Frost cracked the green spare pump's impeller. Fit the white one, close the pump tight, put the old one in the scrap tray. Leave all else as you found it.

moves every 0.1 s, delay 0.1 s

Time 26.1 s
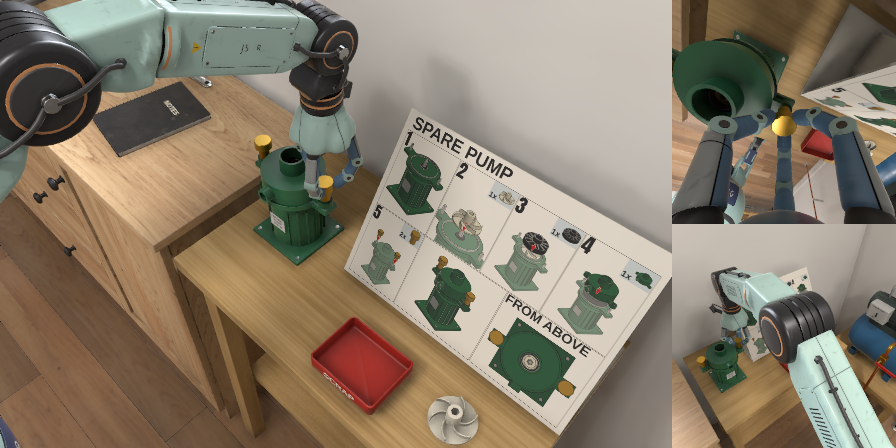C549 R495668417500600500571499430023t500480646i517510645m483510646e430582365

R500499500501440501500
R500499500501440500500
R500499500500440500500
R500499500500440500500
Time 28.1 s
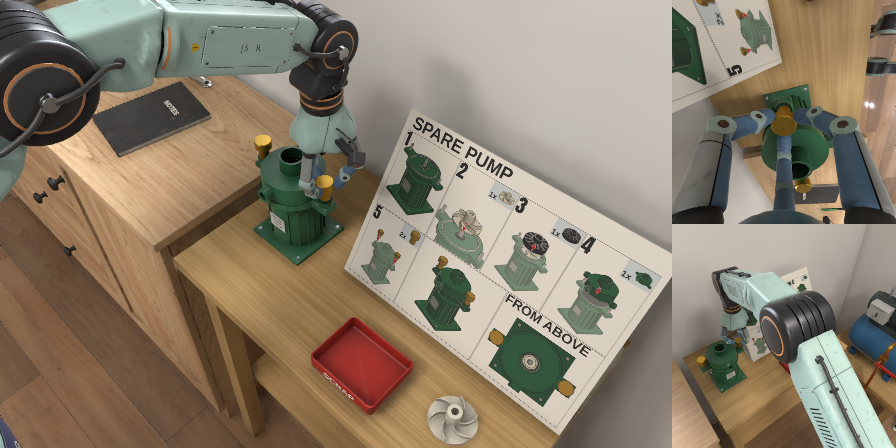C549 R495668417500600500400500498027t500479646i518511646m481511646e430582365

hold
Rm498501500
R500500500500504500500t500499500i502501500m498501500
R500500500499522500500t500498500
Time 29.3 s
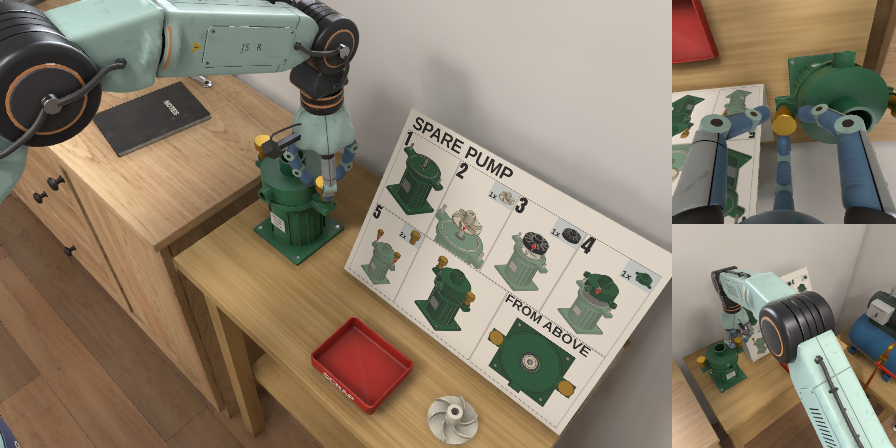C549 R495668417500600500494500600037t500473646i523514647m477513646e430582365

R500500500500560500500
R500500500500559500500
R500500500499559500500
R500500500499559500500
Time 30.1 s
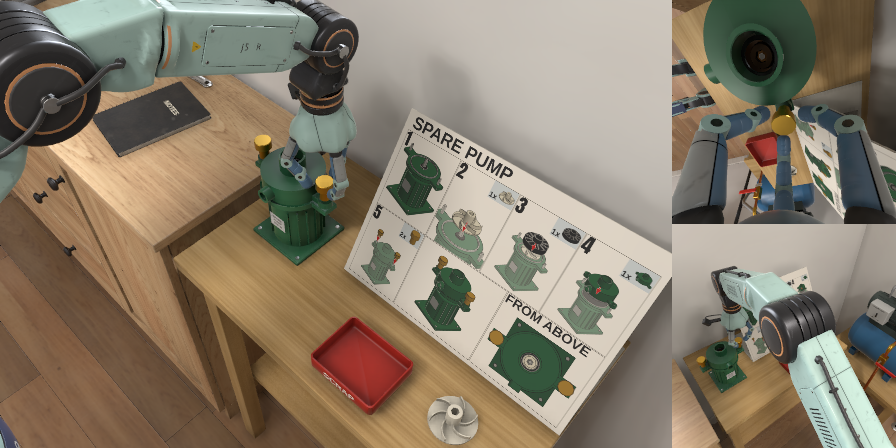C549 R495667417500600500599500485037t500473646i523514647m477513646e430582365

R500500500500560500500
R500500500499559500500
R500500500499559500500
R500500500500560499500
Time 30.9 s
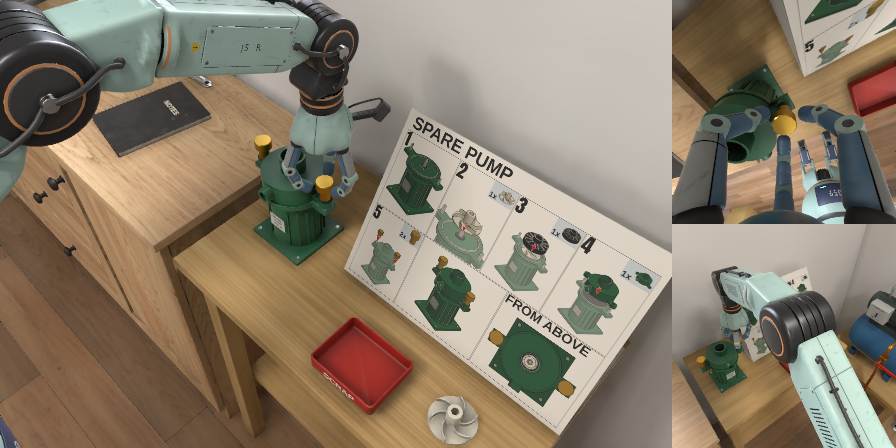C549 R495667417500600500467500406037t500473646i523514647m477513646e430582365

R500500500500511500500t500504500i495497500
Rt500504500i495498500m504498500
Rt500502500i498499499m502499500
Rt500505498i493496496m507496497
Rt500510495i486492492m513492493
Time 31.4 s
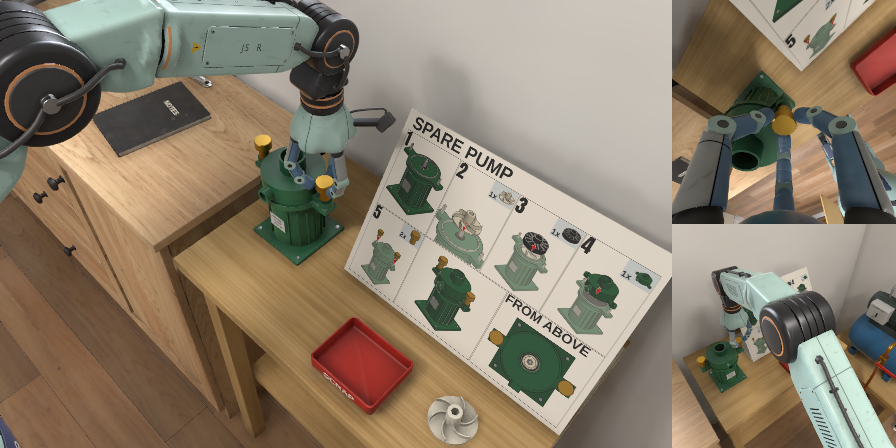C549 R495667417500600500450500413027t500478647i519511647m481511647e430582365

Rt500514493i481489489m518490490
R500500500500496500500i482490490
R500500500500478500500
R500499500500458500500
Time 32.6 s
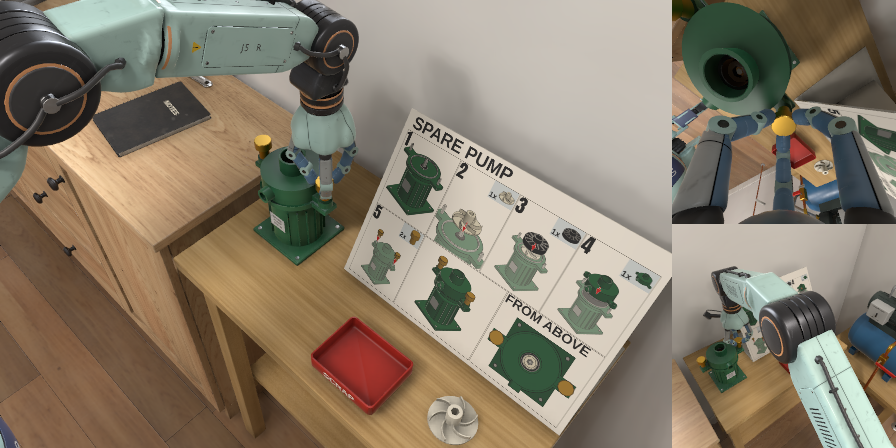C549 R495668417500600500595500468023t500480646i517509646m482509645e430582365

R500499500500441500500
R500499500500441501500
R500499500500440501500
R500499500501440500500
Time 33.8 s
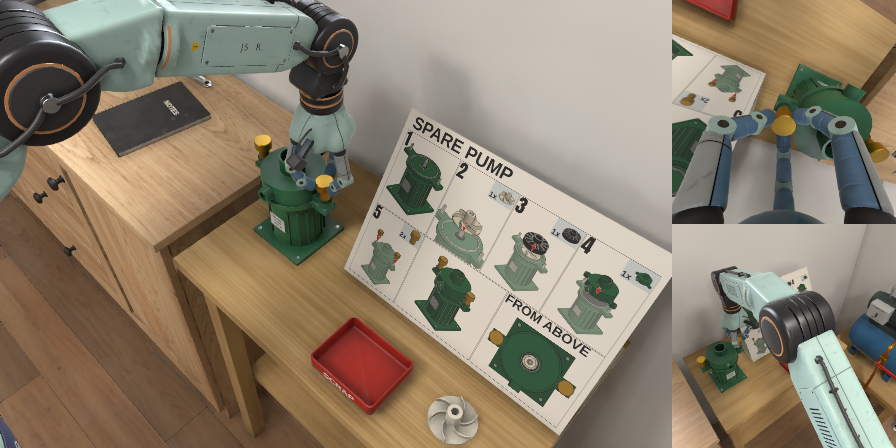C549 R495667417500600500430500571023t500480646i517509646m483509645e430582365

R500500499500444500500
R500500500500450501500
R500499500500469500500
R500498500500489500500
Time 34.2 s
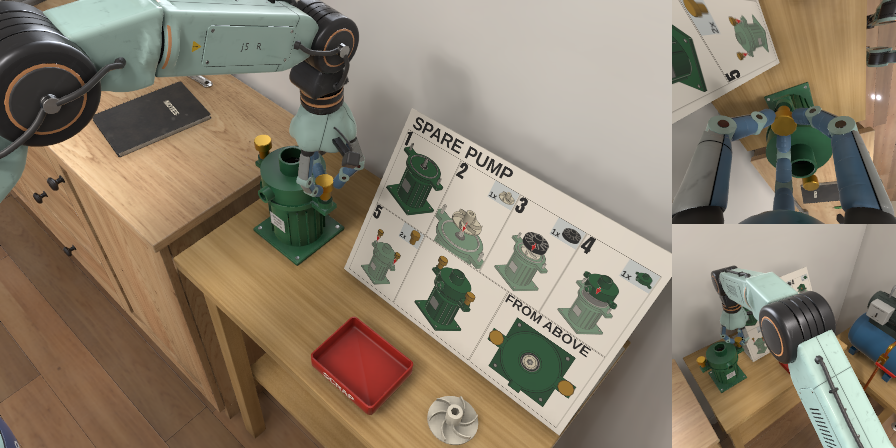C549 R495667417500600500400500502023t500480646i517509646m483510645e430582365

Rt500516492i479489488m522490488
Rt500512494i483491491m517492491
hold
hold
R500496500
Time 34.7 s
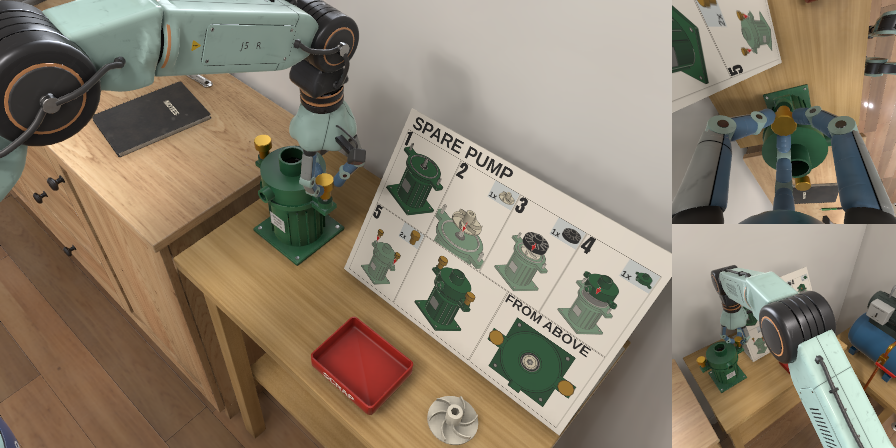C549 R495667417500600500400500498024t500480645i518509646m483510646e430582365

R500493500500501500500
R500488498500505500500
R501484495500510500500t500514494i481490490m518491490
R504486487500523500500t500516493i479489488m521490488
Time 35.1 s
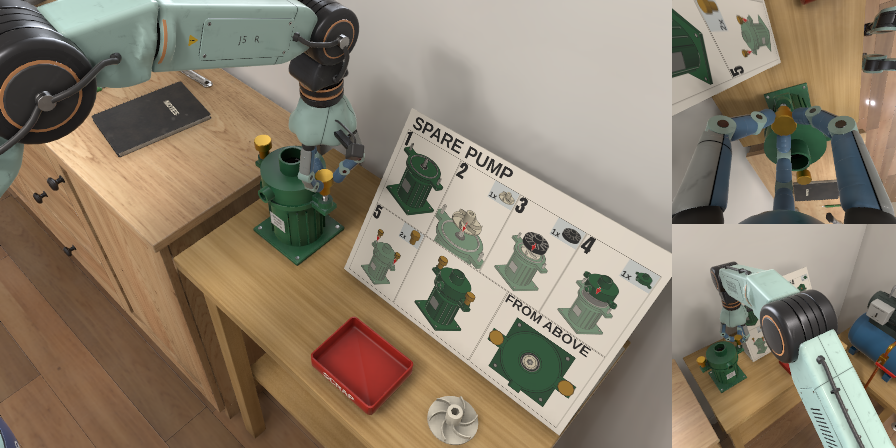C549 R495663417500600500400500503023t500480645i518509646m483510646e430581364

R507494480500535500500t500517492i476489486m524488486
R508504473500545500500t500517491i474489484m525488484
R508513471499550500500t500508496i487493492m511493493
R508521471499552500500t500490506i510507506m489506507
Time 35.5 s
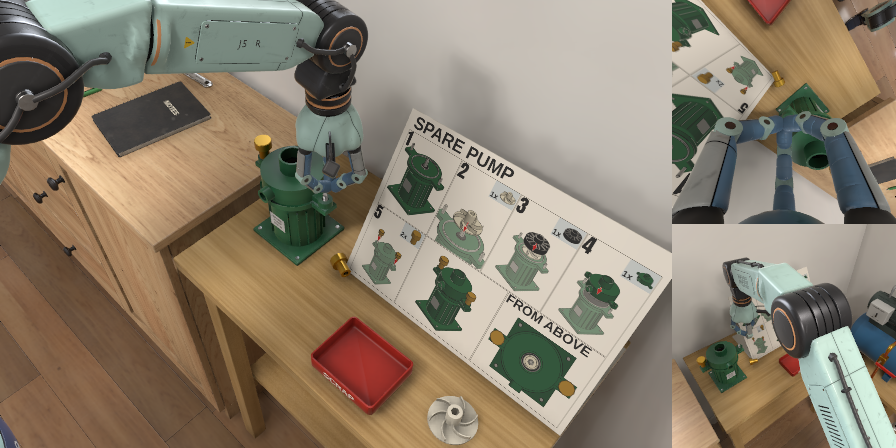C549 R498662407500600500417500556000t500492640i506502640m495503639e429577360

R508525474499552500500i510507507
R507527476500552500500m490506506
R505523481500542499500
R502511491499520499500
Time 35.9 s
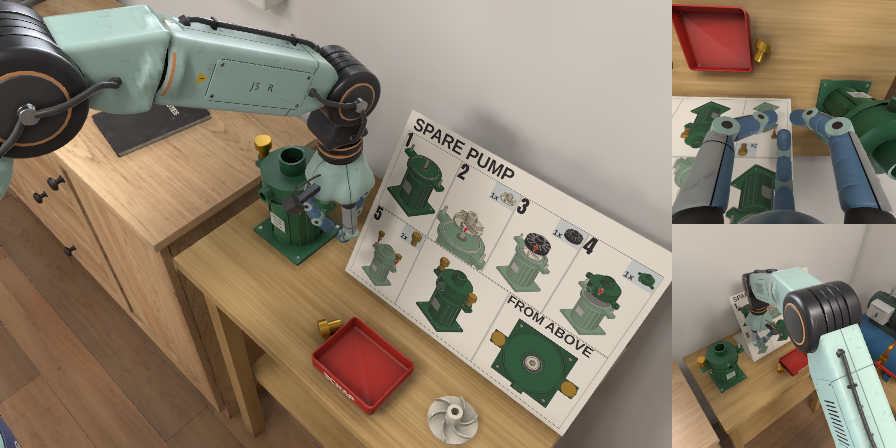C549 R501673396500600501478499598018t500482646i515508646m485509646e432577356

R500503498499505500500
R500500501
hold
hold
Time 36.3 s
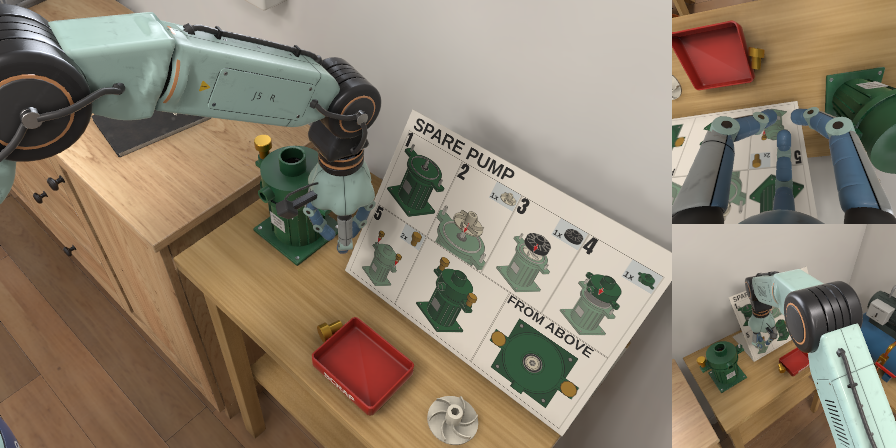C549 R501674395500600500489500599020t500482646i516509647m484509647e433577355

R502505492500502500500t500498500i501501500m499501500
R504510482500505500500t500495500i504503500m496502500
R508518468500510500500
R511525456500513500500t500495500i505503500m495503500
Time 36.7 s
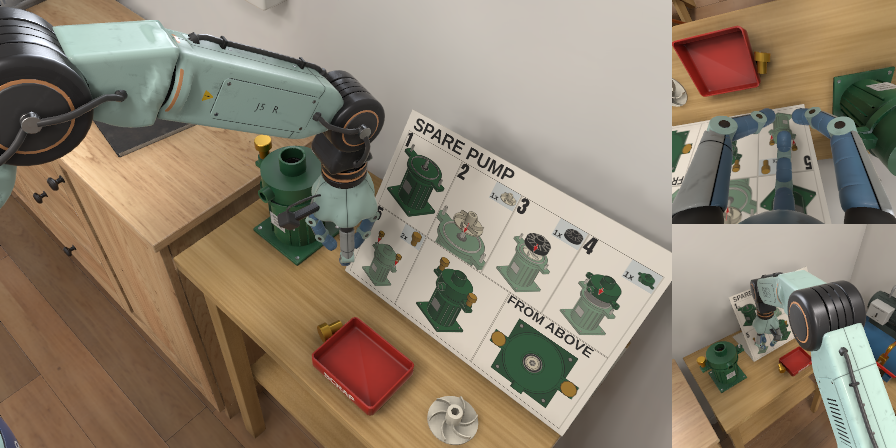C549 R503677390500600500494500600025t500479646i518510647m482510647e434577354

R512530449500515500500t500496500i504502500m496502500
R513531447500515500500t500495500i505503500m495503500
R513530451500514500500t500496500
R514530457500512499500
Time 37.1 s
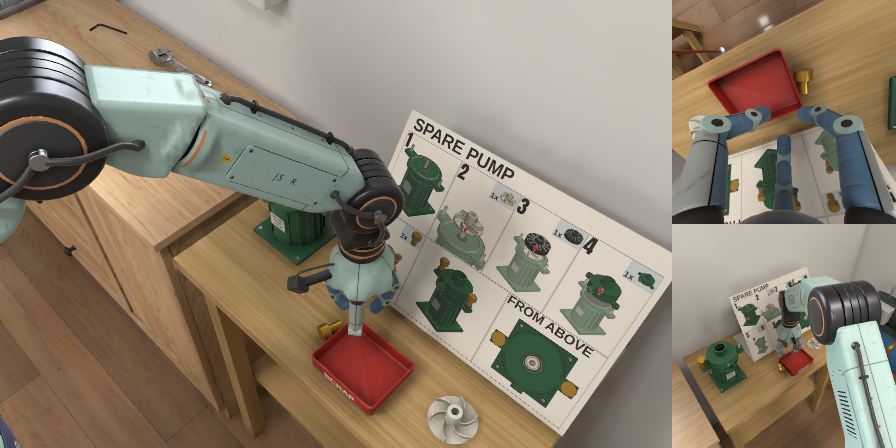C549 R508690368499600500516500599037t500473646i523513647m477513647e439579346

R513530468500507499500
R511528479499503500500
R510521488
R508514492
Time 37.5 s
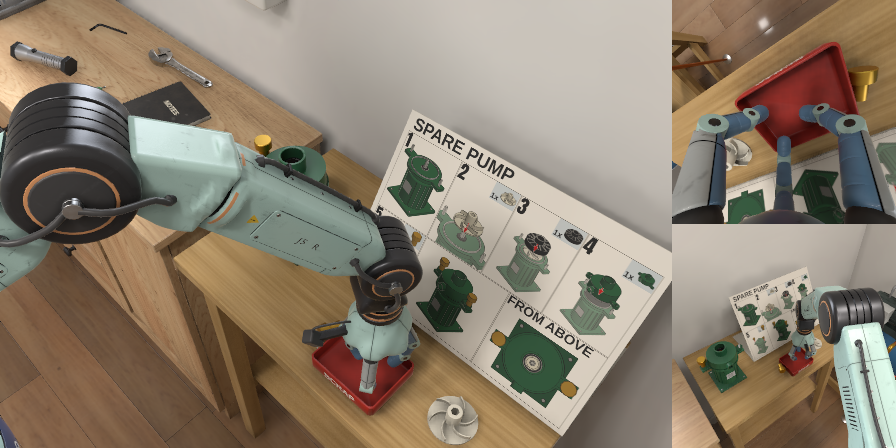C549 R513703356499600500525500597041t500471646i525514647m475514647e446587340

R508507492
R509503491
R510500491
R509500492
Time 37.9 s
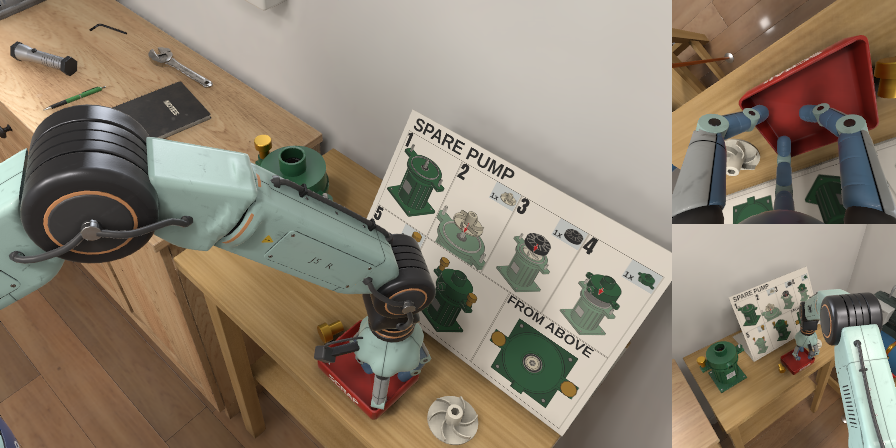C549 R517706352500600500525500597041t500471646i525514647m475514647e449591339

R506500493
R504500496
R501498499
R498495502
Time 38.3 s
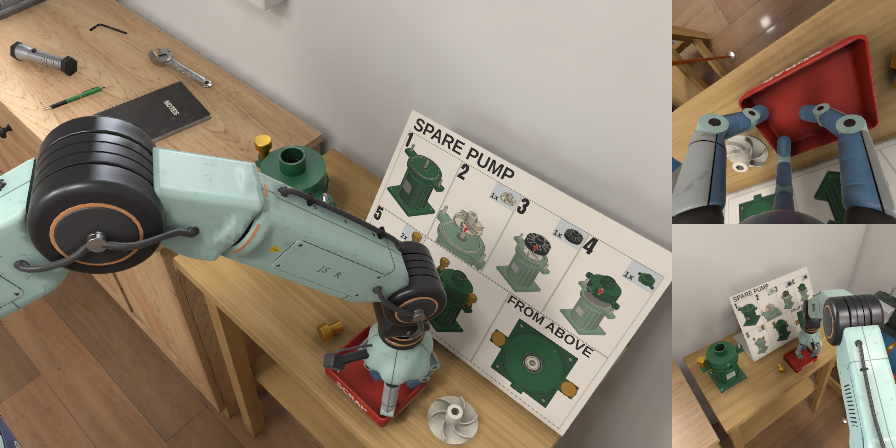C549 R520705349500600500525500597041t500471646i525514647m475514647e450593337

R495487505500501500500
R492482508501503499500
R487480513501510498500
R480482520502518497500t500501500i499499500m501499500
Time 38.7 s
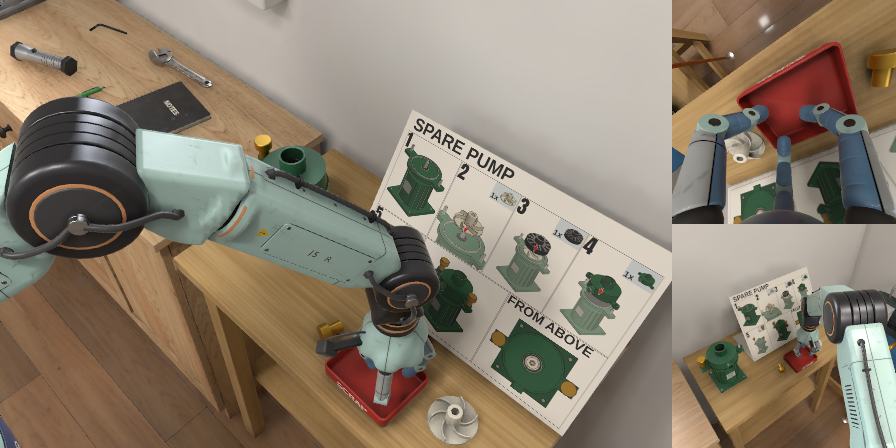C549 R517700352501600501529499596041t500471646i525514647m475514647e448588338

R472489528504528496500
R466496533505535495500
R465499534506536495500t500501500
R468499532507534496500
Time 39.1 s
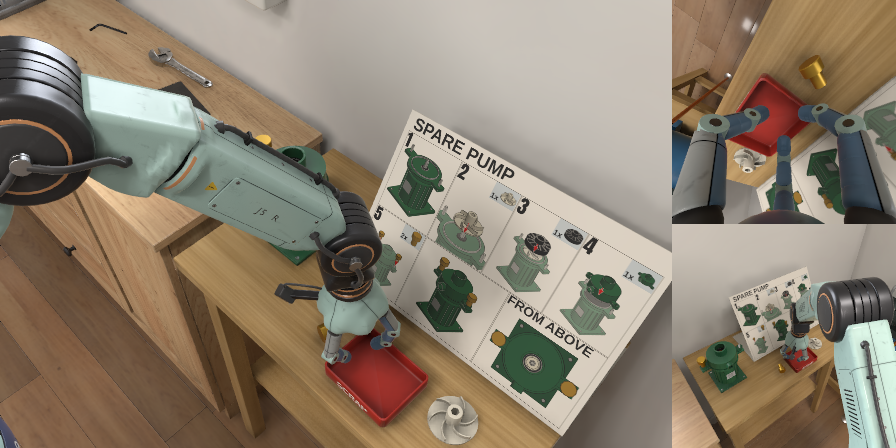C549 R505696365509599504567490574039t500472646i524513647m476514646e439577342

R476499524506526497500
R485500515504516498500
R493501507502508500500
R498500502
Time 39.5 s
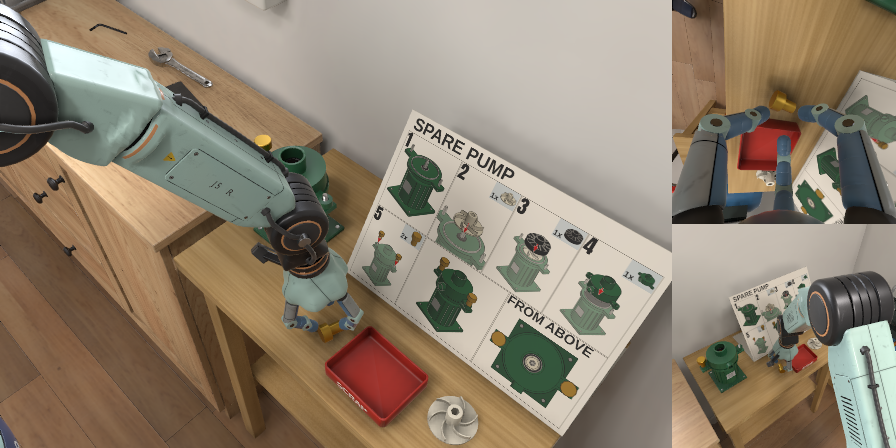C549 R496696374516598508586482547038t500473646i524513647m476513646e432571346

hold
hold
R500502500
R500505500
R499509500500501500500
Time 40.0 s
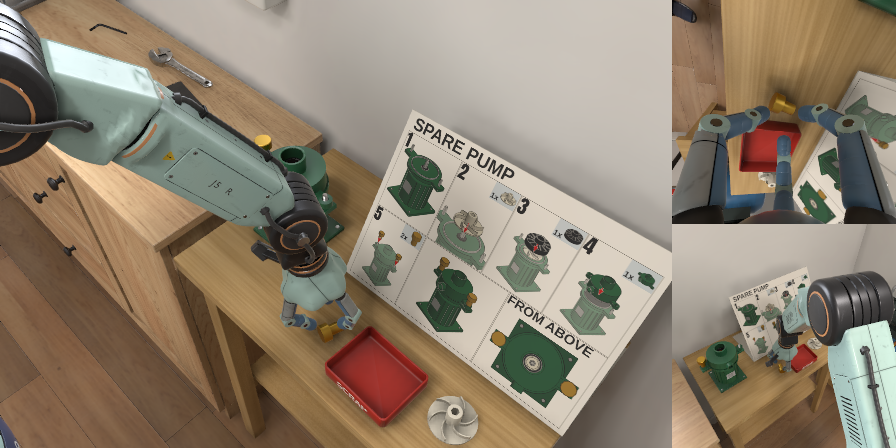C549 R496696374515599508587483546038t500473646i524513647m476513646e432571347

R499513500
R499515500
R500515500
R500513500
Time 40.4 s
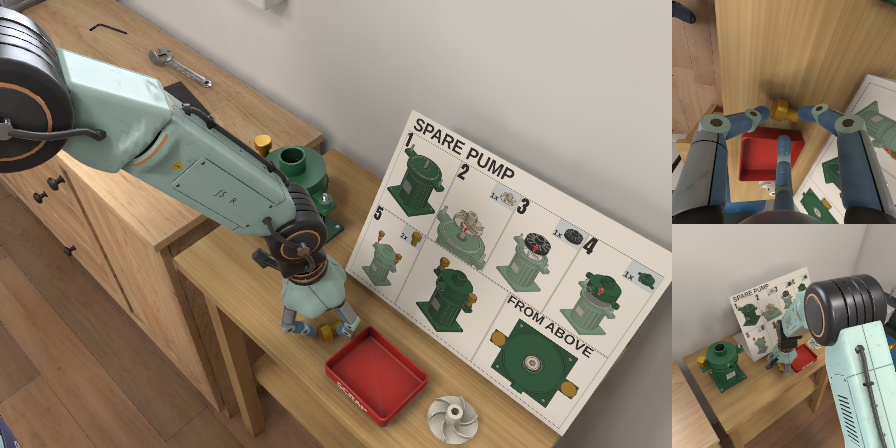C549 R495701374515599508588483545038t500473646i524513647m476513646e434574348

R500513500
R500510500
R500506500
hold
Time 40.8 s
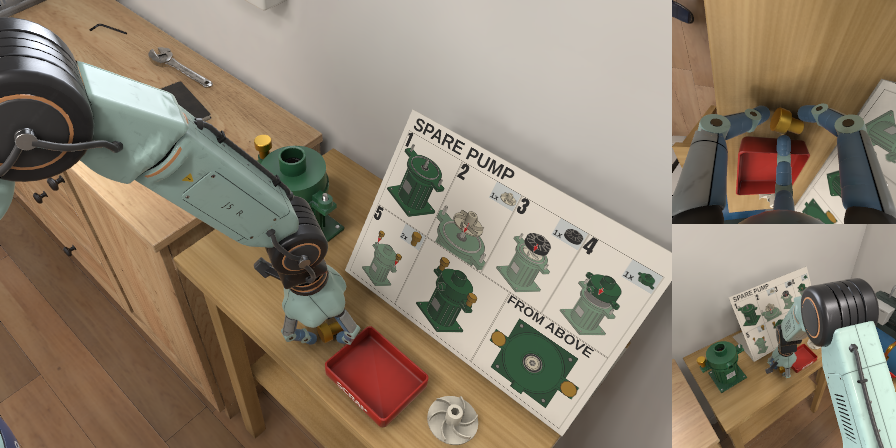C549 R495706374515599508588483545038t500473646i524513647m476513646e436577349

hold
hold
Rt500505500i495497500m505497500
Rt500511500i489494500m510494500
Rt500511500m510494500
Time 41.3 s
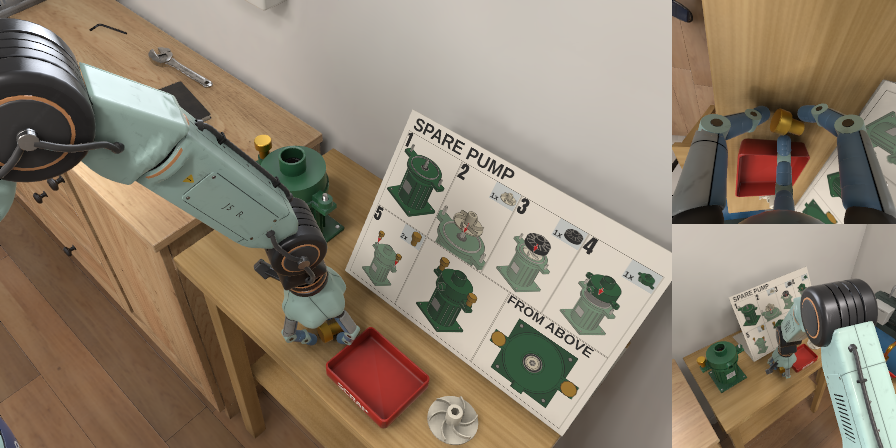C549 R495707374516598508587483545036t500474646i523513647m477513646e436577349

Rt500504499i494497498m506497498
Rt500508495i489493493m512493493
Rt500514492i482489488m518489488
Rt500515492
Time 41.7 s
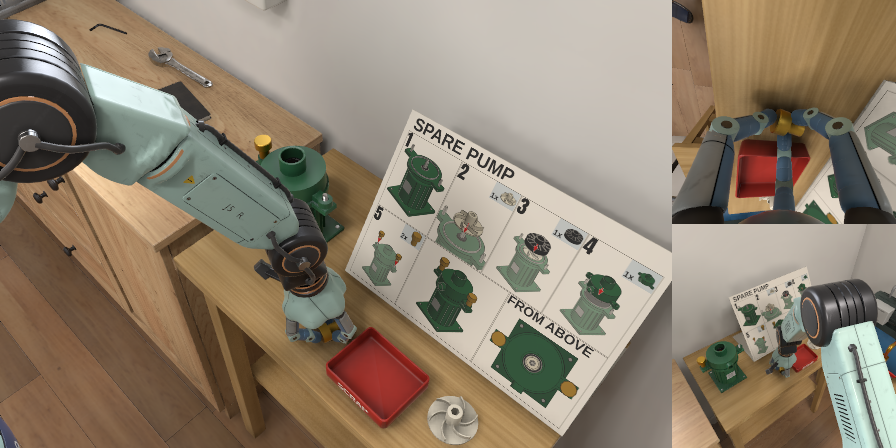C549 R495707374515599508588483545019t500482646i515508646m485509646e436577349

hold
Rt500514493
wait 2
R500497500
R500493500
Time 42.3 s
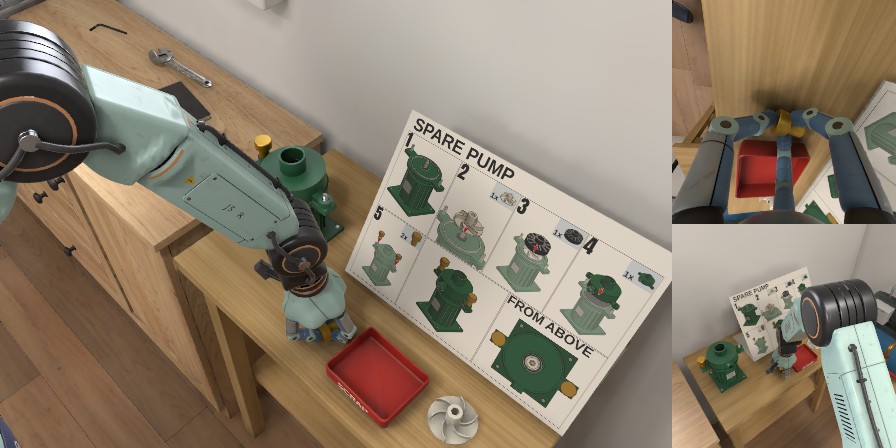C549 R495707374515599508588483545017t500483645i514508645m486508645e436577349

R500487500
R500483501500498499500
R500481502497491498500
R501483503494481496500
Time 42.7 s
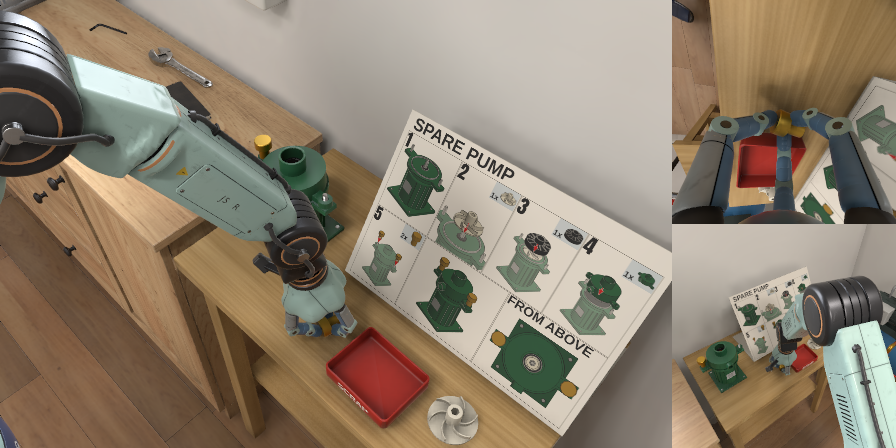C549 R495702375516598508587482546017t500483645i514508645m486508645e434574348

R503486505490468493500m516489490
R504489506487458491500
R504490508484454491500
R504490508482453492500
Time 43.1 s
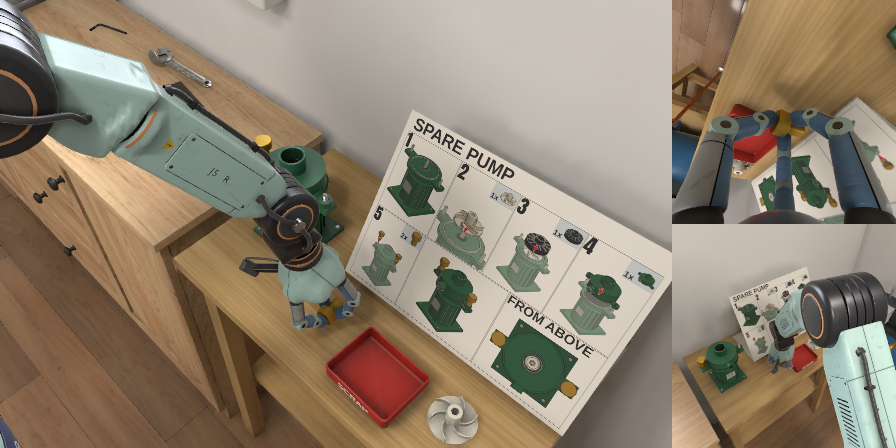C549 R497696376523597503556484581017t500483645i514508645m486508645e430571349

R504490508480453493500i485490491
R504491507479454493500
R503493508478457492500
R503495507478462491500
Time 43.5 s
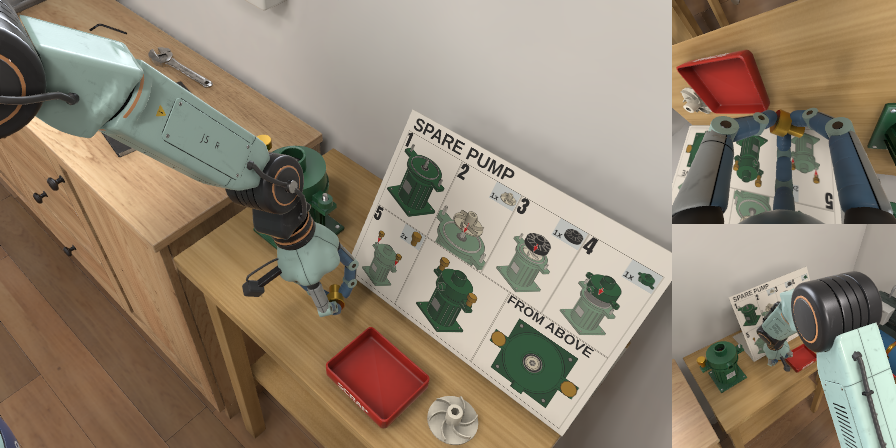C549 R499691379535594495489510599017t500483645i514508645m486508645e427569352

R503499507480469489500
R502504506481476486500
R502507506482481484500
R503508506483484483500i485489491m515489491
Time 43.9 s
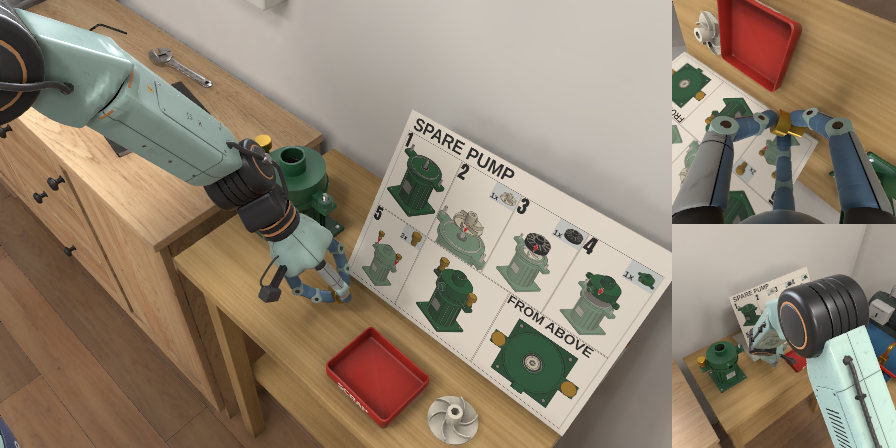C549 R500691382553584487450543575017t500483645i514508645m486508645e424570358

R503508506482485482500
R502509507481486482500
R503509507480487482500
R503509506480488483500
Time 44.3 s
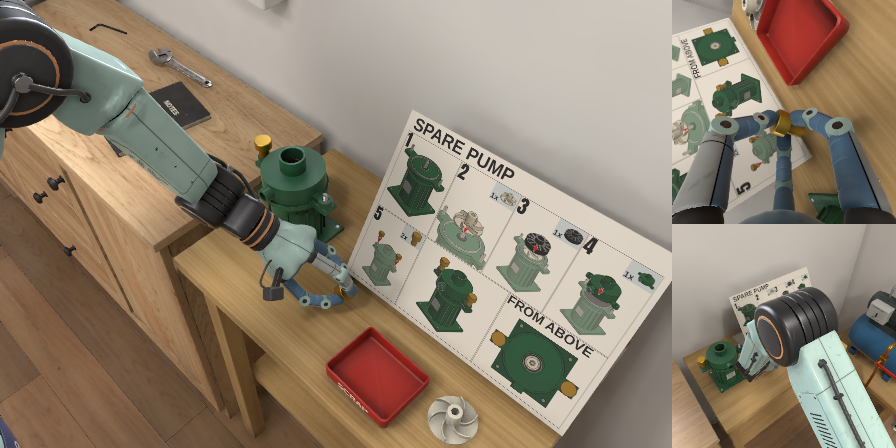C549 R502694385576563482450573547017t500483645i514507645m486508645e425578367

R502510505480490484500
R502511505481492486500
R502514503486495490500
R501515502492497493500
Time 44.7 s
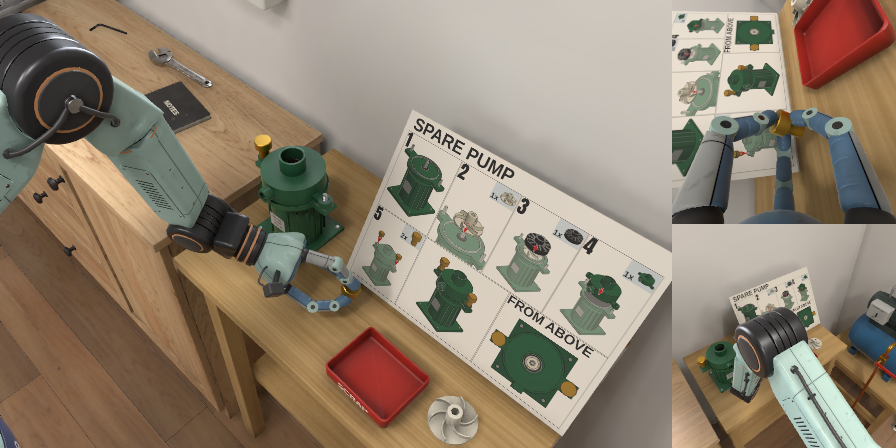C549 R504697387590538479464592515017t500483645i514507645m486508645e428592376

R500512501496499496500
R500509500
hold
Rt500515493m514488491
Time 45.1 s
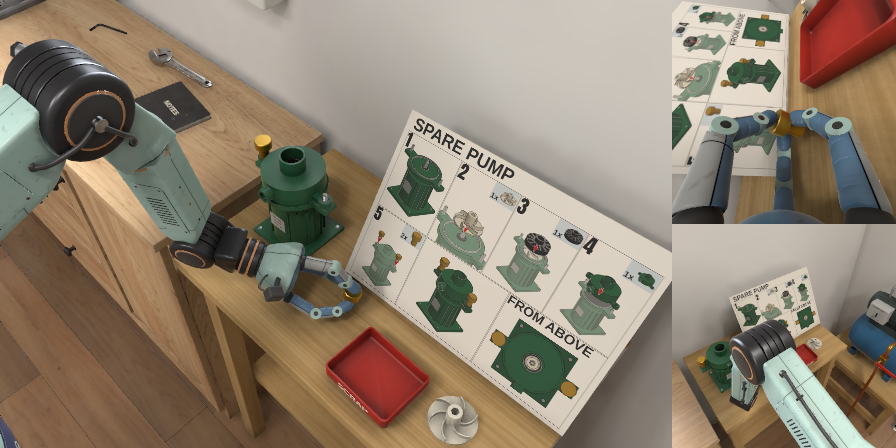C549 R504702388593531479470595507017t500483645i514507645m486508645e430601380

R500500499
hold
hold
R500502500
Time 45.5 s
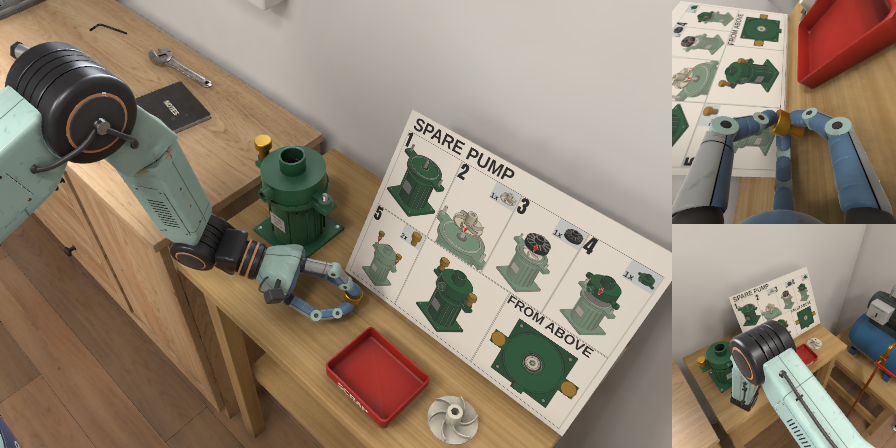C549 R504703387593531479470595507017t500482646i514507645m486507645e430601380

R500505500
R500506500
R499506500
R499504500
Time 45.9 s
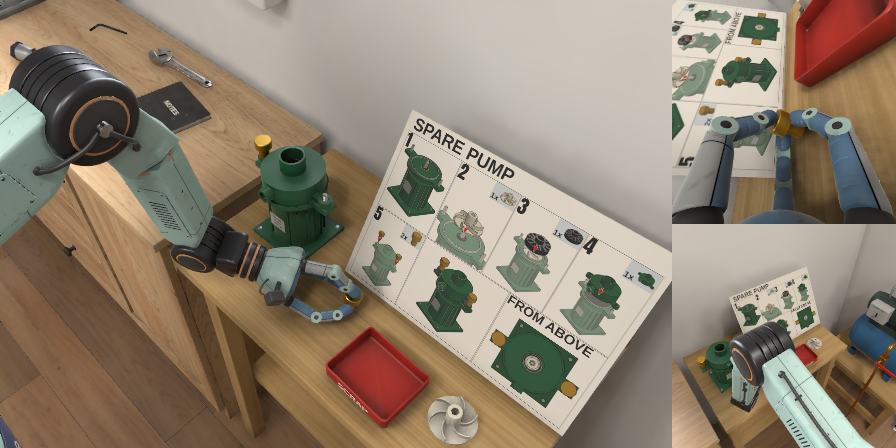C549 R504704387593531479470595507017t500482646i514507645m486507645e430603380

hold
hold
R500501500t500516492i487489491
hold
R500501500
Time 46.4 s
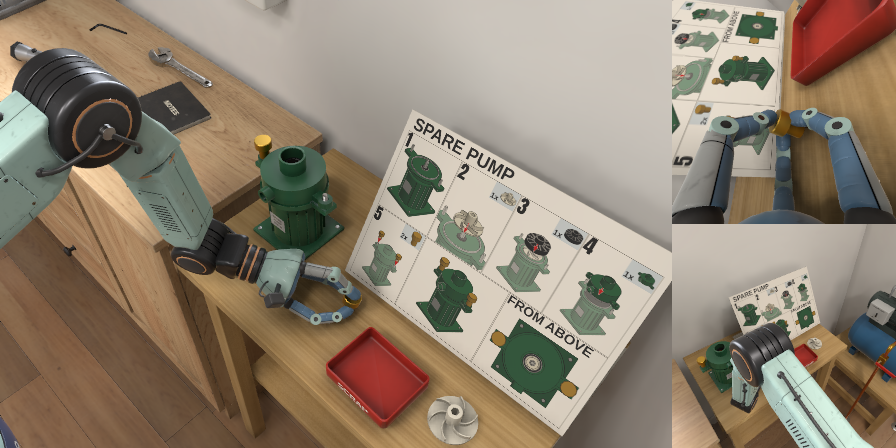C549 R504705387593531479470595507017t500482646i514507645m486507645e430604380

hold
hold
R500501500
R500502500
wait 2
Rt500513494i490492494m510492494
Rt500504498i497497498m504497498
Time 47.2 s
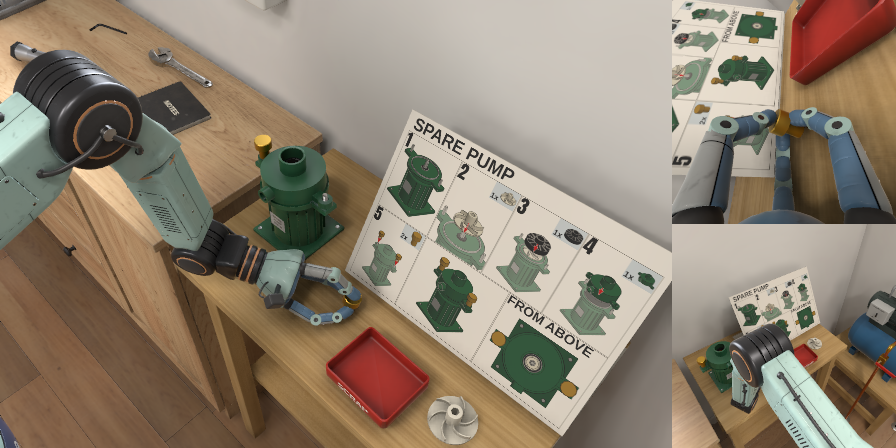C549 R504706388593531479470595507017t500482646i514506645m486507645e430604381

R500501500t500499500i501501500m499501500
Rt500497500i503502500m497502500
Rt500496500i504503500m496503500
Rt500493500i509506501m492506501
